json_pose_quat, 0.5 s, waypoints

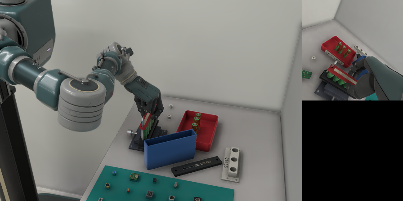R 446 18 910, 2 0 -100, 100 -5 2, 16, tips 15 30 124, 24 62 125, 6 62 125, -10 43 56, -22 42 51. Base. Camera 655 -917 1568, -18 83 -54, 98 21 0
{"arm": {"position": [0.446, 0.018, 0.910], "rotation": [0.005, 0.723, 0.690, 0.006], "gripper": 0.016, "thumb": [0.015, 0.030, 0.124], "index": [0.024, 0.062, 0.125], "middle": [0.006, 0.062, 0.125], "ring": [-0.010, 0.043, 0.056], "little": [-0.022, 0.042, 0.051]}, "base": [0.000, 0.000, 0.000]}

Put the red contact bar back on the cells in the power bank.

{"arm": {"position": [0.446, 0.019, 0.910], "gripper": 0.021, "thumb": [0.015, 0.027, 0.124], "index": [0.024, 0.064, 0.125], "middle": [0.006, 0.065, 0.125], "ring": [-0.011, 0.042, 0.056]}, "base": [0.000, 0.000, 0.001]}
